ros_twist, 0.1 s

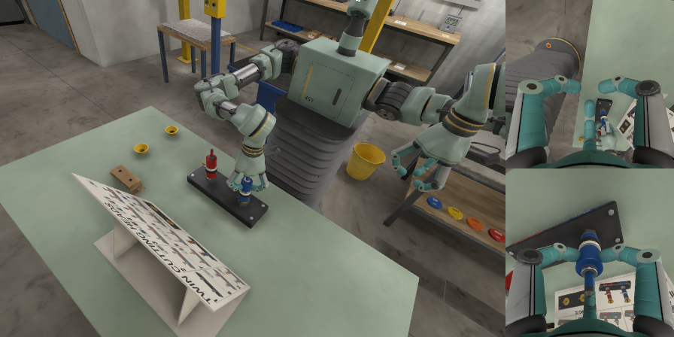R 501 -11 118, 0 0 -100, 78 63 0, 29, tips 0 -24 132, 19 11 132, -19 11 132. L 344 350 314, 0 -1 -100, 76 65 -1, 29, tips 0 22 133, 19 -11 132, -20 -11 132. Base. Camera 915 238 685, -61 -35 -71, -60 79 13

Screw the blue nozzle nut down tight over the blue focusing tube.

right_twist: {linear: {x: 0.000, y: 0.000, z: 0.000}, angular: {x: 0.00, y: 0.00, z: 0.00}}
right_gripper: {position: 0.030}
right_thumb: {thumb_x: 0.000, thumb_y: -0.030, thumb_z: 0.000}
right_index: {index_x: 0.020, index_y: 0.010, index_z: 0.000}
right_middle: {middle_x: -0.020, middle_y: 0.010, middle_z: 0.000}
left_twist: {linear: {x: 0.000, y: 0.000, z: 0.000}, angular: {x: 0.00, y: 0.00, z: 0.00}}
left_gripper: {position: 0.029}
left_thumb: {thumb_x: 0.000, thumb_y: 0.000, thumb_z: 0.000}
left_index: {index_x: 0.000, index_y: 0.000, index_z: 0.000}
left_middle: {middle_x: 0.000, middle_y: 0.000, middle_z: 0.000}
cmd_vel: {linear: {x: 0.000, y: 0.000}, angular: {z: 0.00}}
